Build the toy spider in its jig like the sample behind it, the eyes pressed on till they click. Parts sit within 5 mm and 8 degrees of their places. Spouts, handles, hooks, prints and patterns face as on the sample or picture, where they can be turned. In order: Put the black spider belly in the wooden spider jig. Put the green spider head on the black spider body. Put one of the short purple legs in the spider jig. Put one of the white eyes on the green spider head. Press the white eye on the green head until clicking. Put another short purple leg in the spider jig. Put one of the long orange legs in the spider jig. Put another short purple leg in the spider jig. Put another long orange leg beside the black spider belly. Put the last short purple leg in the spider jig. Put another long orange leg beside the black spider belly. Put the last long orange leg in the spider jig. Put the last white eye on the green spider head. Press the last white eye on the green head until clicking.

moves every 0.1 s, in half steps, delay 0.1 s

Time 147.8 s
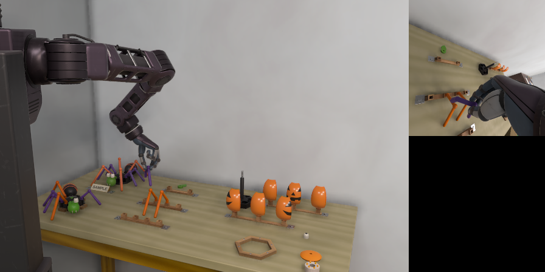C514 R452613588498598479594509534006t512530605i520548606m506548605r491535548l482535544e466525550

R436492518501460499500
R437494517501460499500
R437496517501462499500
R437498517501462499500
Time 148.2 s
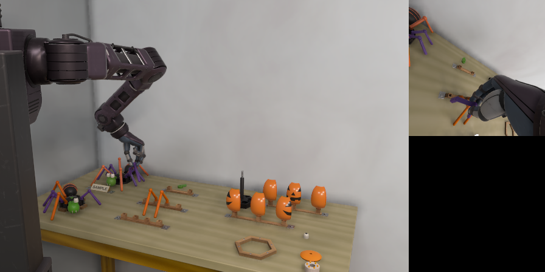C514 R439611592505598480580508559006t512530605i520548606m506548605r491535548l482535544e459524554

R437500517501460499500
R436502515501460499500e466498515
R436506515501460499500e468506512
R437506517501460499500
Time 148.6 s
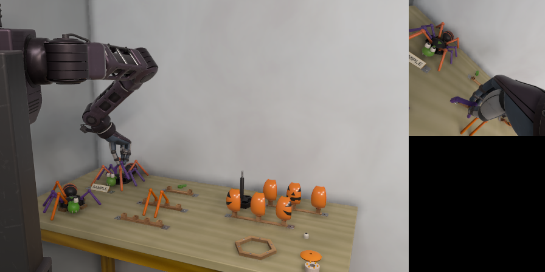C514 R426612596512598483560507580006t512530605i520548606m506548605r491535548l482535544e452524557

R437508517503460500500
R440512516503460500500
R440516514503460500500
R440520514501460499500e476524503
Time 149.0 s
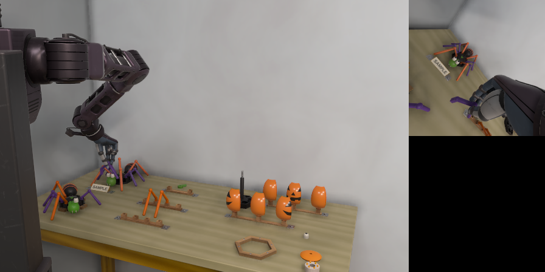C514 R414614600517598488535505593006t512530605i520548606m506548605r491535548l482535544e446526559

R443522513501460499500e483538498
R446528513501462501500t504511497i499493497m499496498
R451534513501460501500t504510497
R458536508503460500500t503511497e487536494
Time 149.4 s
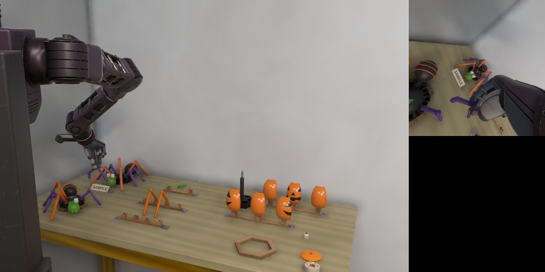C514 R403619603520598494507505600006t512530605i520548606m506548605r491535548l482535544e441533559

R468534506503460500500t503512496m500495498r500501499l500500499e498538490
R476534503504460501500i498492497e498528493
R485530502503460503500e502516494
R489526498501460501500e509518492
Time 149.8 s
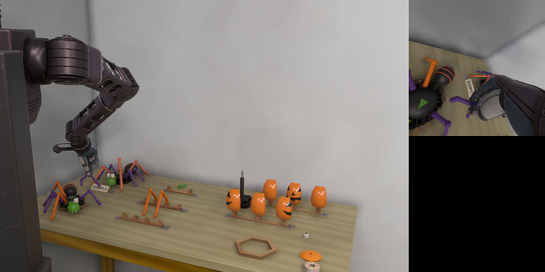C514 R396626606521598502479503598005t513531605i521549606m505548605r491536548l482535543e438539558

R491524498501462501500e515524489
R494524498503466500500e512522489
R499522499503470500500
R499512499501482501500
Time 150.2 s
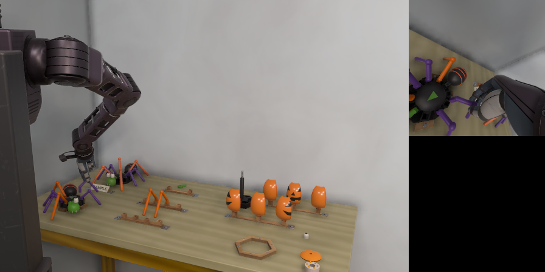C514 R394632606519598508453502588005t513531605i521548606m506548605r491536547l481535543e440543556

hold
hold
R497498497500500500500
hold
R499500499503498500500
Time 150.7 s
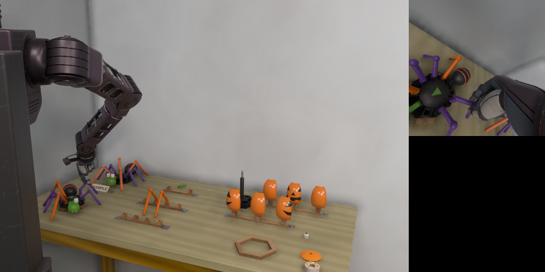C514 R394634606518598510446501584005t513531605i521548606m506548605r491536547l481535543e441544556

R500502497508496499500
R501502496511496499500
R500504494510496501500
R500504497
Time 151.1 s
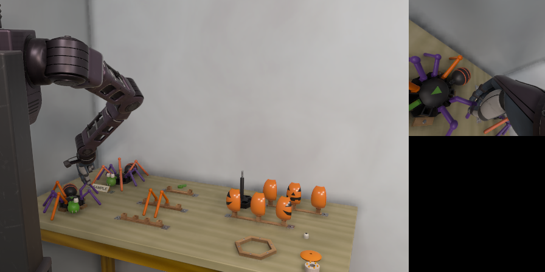C514 R394634606518597516444497583005t513531605i521548606m506548605r491536547l481535543e442546555

R497506497
R497506497
R497506497
R499506499503500497500
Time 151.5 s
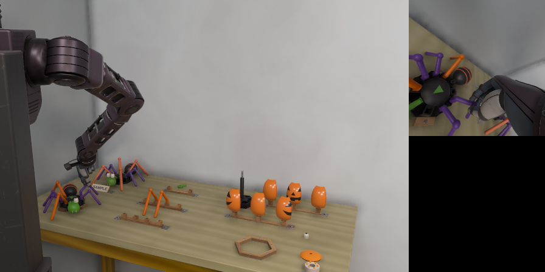C514 R394635606517597517443496582005t513531605i521548606m506548605r491536547l481535543e443548554

R499504499505500494500
R497504497505500494500
R496506496504500496500
R496508496503500497500
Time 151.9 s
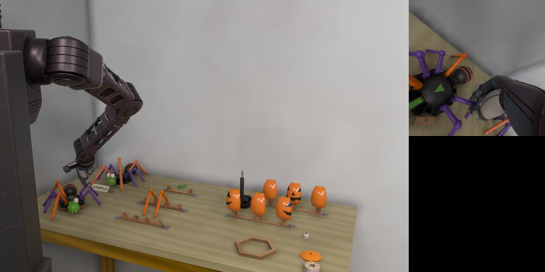C514 R394637606520596520443495582005t513531605i521548606m506548605r491536547l481535543e442549553

R496508496
R497506497
Rt502511497
hold
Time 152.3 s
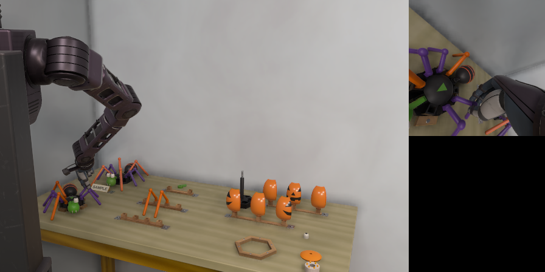C514 R394638606521596521443495582005t513531605i520548606m506548605r491536547l481535543e441551553

hold
R498502496499500501500t502514495i498491497m499494497
R498504496t502515495
R498506496497500503500i498490496
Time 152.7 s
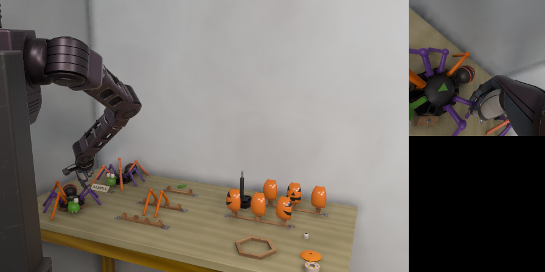C514 R394638605520596520443495582005t513531605i521548606m505548605r491536547l481535543e441551553

R498506496497500503500
hold
hold
hold
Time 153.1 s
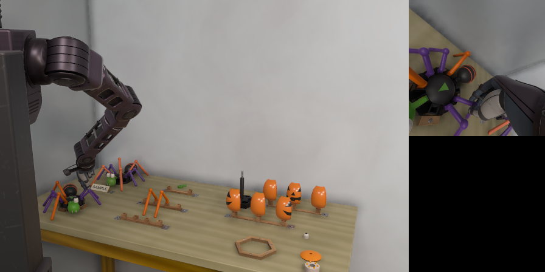C514 R394639605519596519443495582004t512531605i521548606m505548605r491536547l481535543e441552552

R497500497t502508498i499495499m500497499
R499500499t501500500i500500501m500499500
Rt500498500i500502500m500502500
R499500499t500496500i500504500m500504500
Rt500490500i501510499m500511500r500500501l500500501
Rt500489499i499511499m500513500r500500503l500500503
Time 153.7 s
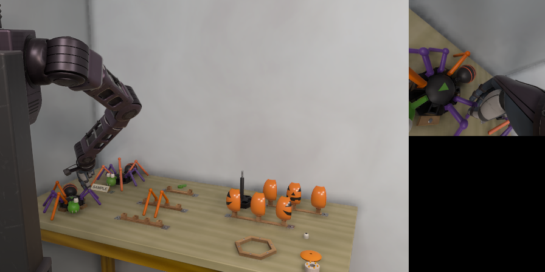C514 R394639605519596519443495582009t512528605i521550606m505550605r491536547l481535543e441552553

Rt500493499i499507499m500507500r500499504l500499503
R499496499500502500500r501497504l501498505
R498488496503514505500i499500500r500498504l501498503
R500478494506528511500r500499504l500500502
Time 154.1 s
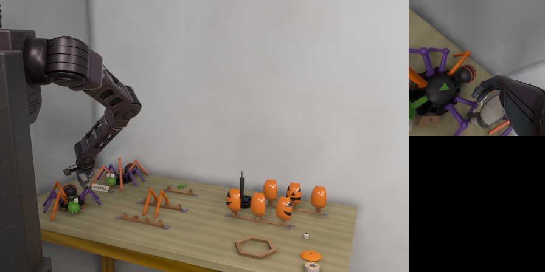C514 R394639605519596518443495582028t512519604i520560605m505560605r491535551l481534546e441552553

R502472491507534514500l500500501e519504490
R507470493507536514500l500500501e518502492
R514472491507536514500m501500500e524502491
R522472490505536515500e528504490
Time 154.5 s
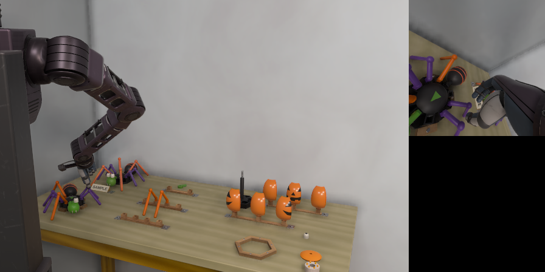C514 R394634604514597519464487592028t512519604i520560605m505560605r492534555l482533549e445552551

R532472488504536514500l501500501
R539474486504536514500
R544478486502536515500
R547480486501538514500
